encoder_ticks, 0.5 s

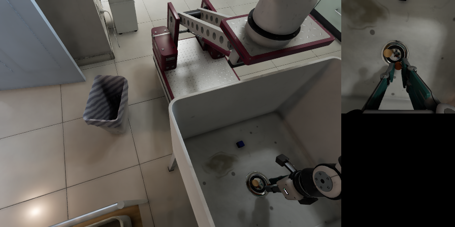R joints 17 61 0 104 1 15 -23, 781 -139 616, -1 1 -100, -9 100 1, 17. Torso joints 334. Camera 698 -497 1228, -41 17 -90, 31 95 3
2240,2742,2050,3231,2057,2224,1788,17,334

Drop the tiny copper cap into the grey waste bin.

2314,2603,2053,3342,2045,2250,1756,0,335
